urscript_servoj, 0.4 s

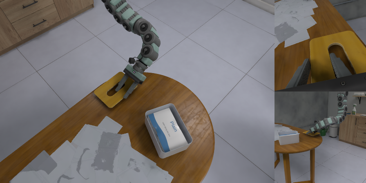R joints 0 1 -6 23 -67 -31 85, 473 -235 34, 1 -82 -57, -100 -2 0, 51. Torso joints 347. Camera 925 -554 896, -39 37 -84, 69 72 0
servoj([-0.0014, 0.0095, -0.1040, 0.4077, -1.1701, -0.5329, 1.4821])
rq_move(136)
set_torso([0.347])

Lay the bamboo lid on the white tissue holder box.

servoj([-0.0258, 0.0011, -0.0804, 0.4735, -1.0802, -0.5070, 1.1386])
rq_move(159)
